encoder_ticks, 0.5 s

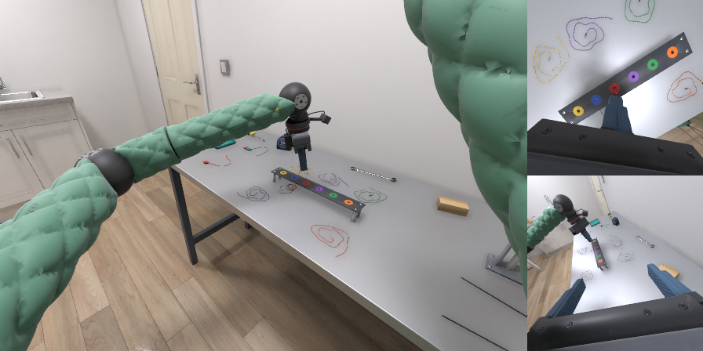R joints 133 -11 103 135 95 116 -140, 513 -492 238, 75 51 -42, 53 -84 -9, 110. L joints 87 17 -74 90 -90 94 -18, 794 -123 107, 0 -20 -98, -100 0 0, 0. Torso joints 472. Camera 153 -1 437, 87 1 -49, 1 -100 0
3561,1918,3221,3584,3128,3364,450,110,3041,2241,1209,3067,1027,3121,1848,0,472

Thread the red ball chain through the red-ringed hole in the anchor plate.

3561,1918,3221,3584,3128,3364,450,110,3024,2246,1199,3073,1012,3105,1844,0,472
